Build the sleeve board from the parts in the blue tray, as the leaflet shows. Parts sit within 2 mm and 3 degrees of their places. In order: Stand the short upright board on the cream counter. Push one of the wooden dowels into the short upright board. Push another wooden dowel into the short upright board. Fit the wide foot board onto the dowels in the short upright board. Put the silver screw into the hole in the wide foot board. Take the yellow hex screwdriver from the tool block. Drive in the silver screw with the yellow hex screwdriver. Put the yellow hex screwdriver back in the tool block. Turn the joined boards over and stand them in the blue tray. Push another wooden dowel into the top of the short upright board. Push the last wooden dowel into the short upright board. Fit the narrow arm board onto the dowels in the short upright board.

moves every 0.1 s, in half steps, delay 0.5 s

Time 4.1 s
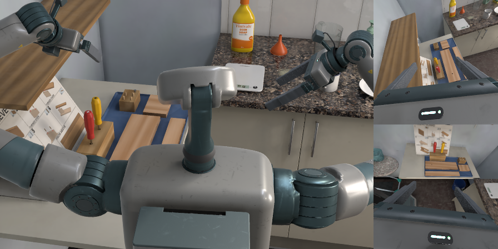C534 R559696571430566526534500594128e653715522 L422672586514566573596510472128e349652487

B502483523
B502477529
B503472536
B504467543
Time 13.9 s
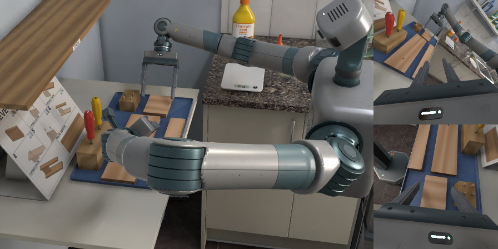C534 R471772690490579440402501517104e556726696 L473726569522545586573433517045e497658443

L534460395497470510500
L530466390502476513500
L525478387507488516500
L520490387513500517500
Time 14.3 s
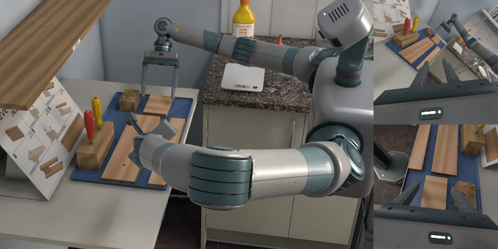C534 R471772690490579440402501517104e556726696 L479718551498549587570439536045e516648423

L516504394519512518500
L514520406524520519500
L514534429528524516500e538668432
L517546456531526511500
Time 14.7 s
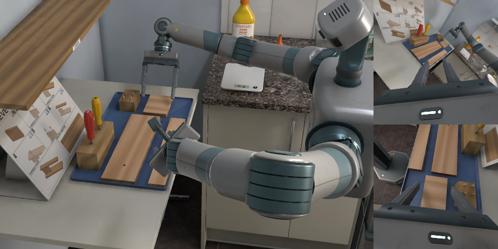C534 R471772690490579440402501517104e556726696 L485711533479549585566443549045e539642410

L519556491535524504500
L523564523538522499500
L523568548538520495500
L519566567535518493500e449706523
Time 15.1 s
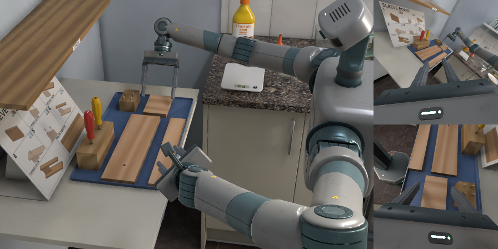C534 R471772690490579440402501517104e556726695 L488711516477538590573446542045e557661393

L509558582526518492500
L498550598515518490500
L487538613504520493500
L473530624495520492500e385618597
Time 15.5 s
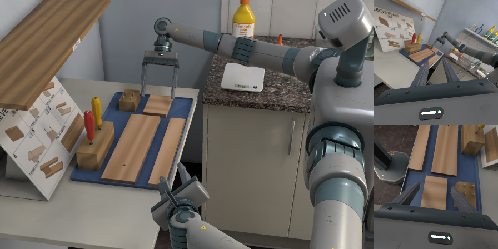C534 R471772690490580440402501517104e556726695 L490719512488519598580443520045e557688387

L465522630489520496500
L461520633484520495500
L461518633484520495500
L462518631484520495500
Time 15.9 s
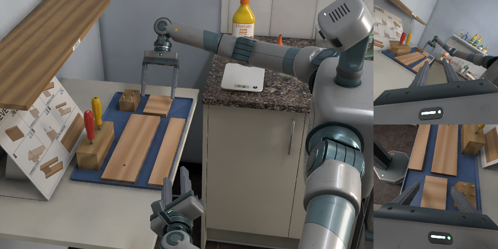C534 R471772690490580440402500517104e556726696 L491729524499502600578437502045e547720393

L460518630484518495500
L460518630483518497500
L460518630481520496500
L460518630481520496500
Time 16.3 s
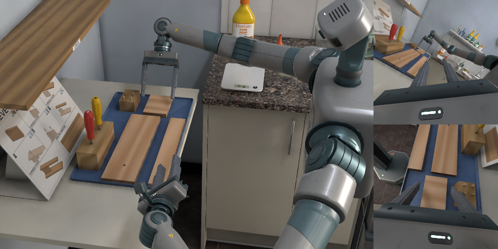C534 R471772690490580440402501517104e556726696 L486734545511505599575435495045e528737409

L460518630484520495500
L461518628484518495500
L462518626484518495500
L463516618486518496500
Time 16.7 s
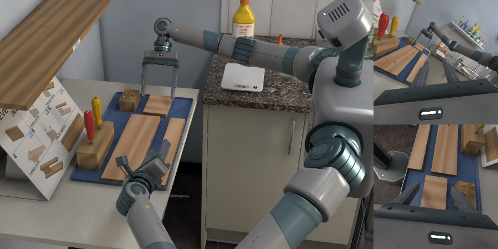C534 R471772690490580440402501517104e556726696 L479737567523513597573432492045e507740430

L467514606488516497500
L472512590489514498500
L481508568491510499500
L489502538
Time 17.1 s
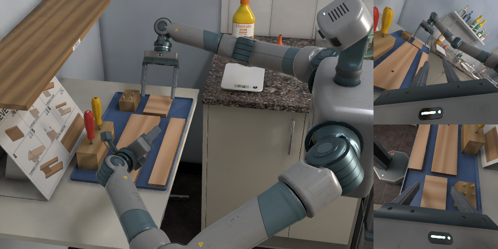C534 R471772690490580440402501517104e556726696 L472741589535520591569429489045e492738455

hold
hold
hold
hold
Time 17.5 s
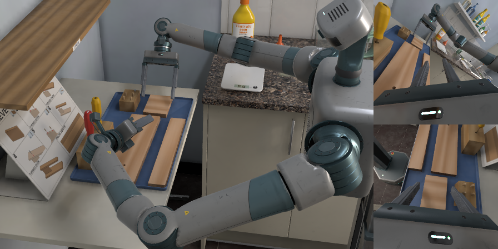C534 R471772690490580440402501517104e556726696 L466744607545526585566426488045e485734480

hold
hold
hold
hold
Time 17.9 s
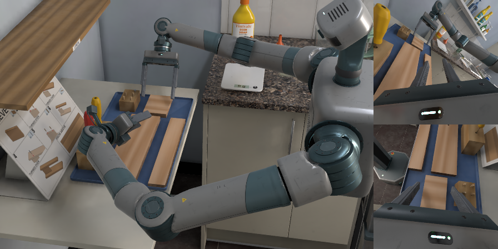C534 R471772690490580440402501517104e556726696 L464744613547528584566426488045e483732488

hold
R502504497499500502500
R502514497497500501500
R502526497496500502500
R500532496
R500536496497500501500
R500534496497500501500
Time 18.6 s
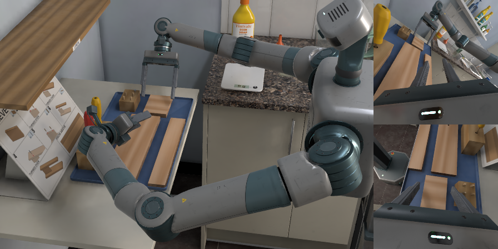C534 R471772690490580440402500517104e556726696 L464744612547528584566426488045e483732487

R501530498
R504524498
R504514498
hold
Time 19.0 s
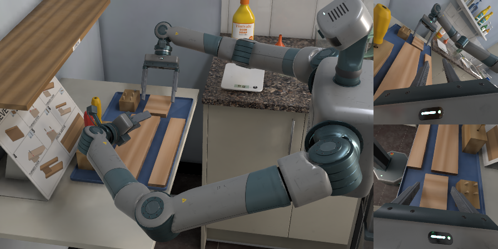C534 R471777690489578439401500517104e556727695 L464744613547528584566426488045e483732487

hold
R502498497502500501460
R502498497500500500460
R502498497500500500460
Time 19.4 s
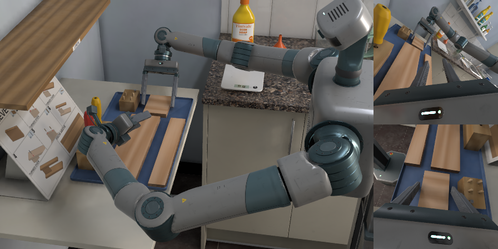C534 R471782690489577438402500517104e555729694 L464744612547528584566426488045e483732487

R502498497500500500490
R502498497500500500490
R504498498500500500490
hold
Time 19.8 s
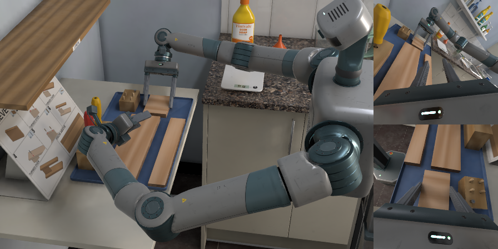C534 R471782690489578438401500517089e555730694 L464744612547528584566426488045e483732487

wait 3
R502480497
R501462494501500503500
R501442482500500507500
R502430464504500514500
R502430441505500524500
R501430419504500533500
R504436403504500540500
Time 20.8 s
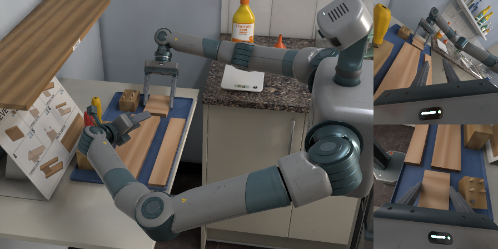C534 R471782690489578438402500517090e555730694 L464744613547528584566426488045e483732487

R504434391504498544500
R504436384506498545500e571530517
R504438379506498545500
R503442374505500542500 L501498498
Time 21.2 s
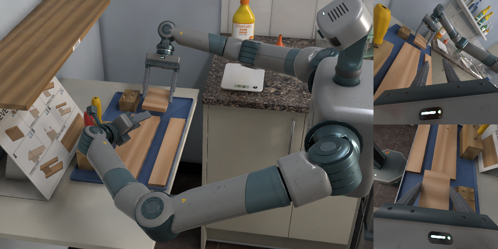C534 R471772684482578440402491517090e562729698 L464744612547528584566426488045e483732487

R502444367505500542500
R501448364504500540500
R503450365504498540500
R503456376505498535500
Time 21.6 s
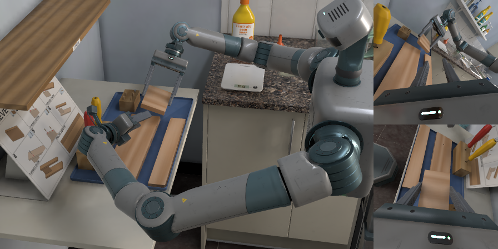C534 R471762667464574443407467516090e576733703 L464744612547528584566426488045e483732487

R504462395503498530500
R503474428502498520500
hold
hold
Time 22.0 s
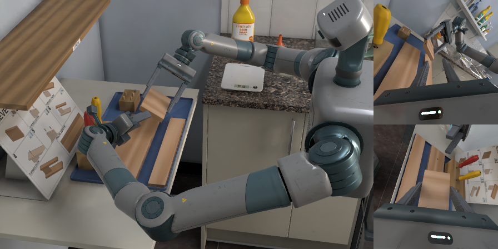C534 R471754646448566446417446515090e584737704 L464744613547528584566426488045e483732488

hold
R502496497
hold
hold
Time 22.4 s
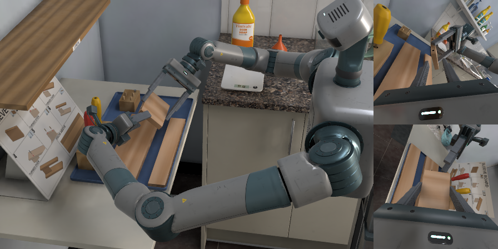C534 R471748631438558447426434513090e584741702 L464744613547528584566426488045e483732488

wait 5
R501498498
hold
hold
hold
L512504512
L521510527500498500500
L534516548
L540520563
